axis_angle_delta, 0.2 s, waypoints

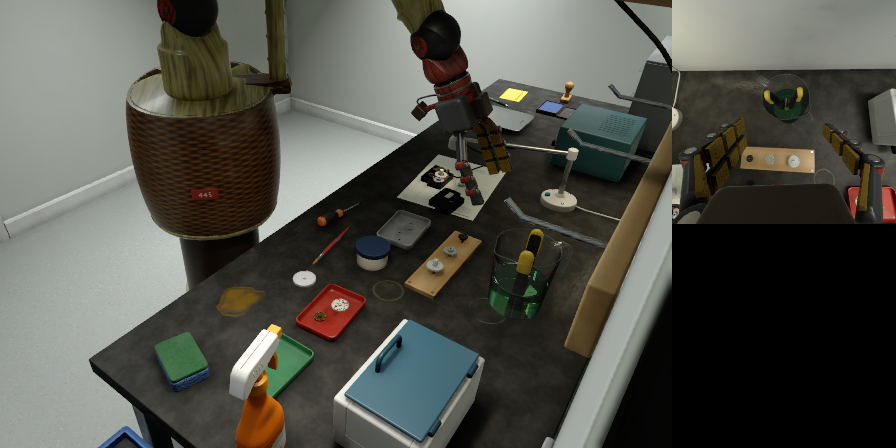R 493 550 1113, 27 40 -88, 76 -65 -6, 112. Camera 1270 143 1589, -81 13 -57, 15 99 1

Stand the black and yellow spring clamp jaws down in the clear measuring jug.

done
